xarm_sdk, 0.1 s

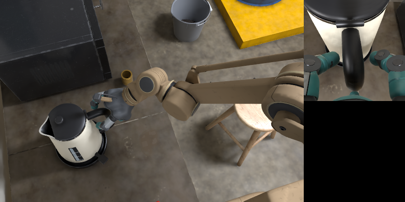R 532 548 1018, 3 74 -67, 88 -34 -34, 85, tips 0 -38 120, 34 19 120, -71 41 118. Camera 139 506 1890, 41 -13 -90, -29 -96 0
arm.set_servo_cartesian([531.7, 547.7, 1018.4, -153.3, -41.2, 50.6])
arm.set_gripper_position(547)
arm.move_thumb(0.0, -38.0, 119.6)
arm.move_index(33.6, 19.4, 120.1)
arm.move_middle(-71.5, 41.3, 118.3)

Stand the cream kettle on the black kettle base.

arm.set_servo_cartesian([531.8, 541.8, 1023.8, -153.3, -41.2, 50.6])
arm.set_gripper_position(562)
arm.move_thumb(0.0, -53.5, 119.6)
arm.move_index(46.1, 26.4, 119.1)
arm.move_middle(-50.5, 28.8, 120.8)
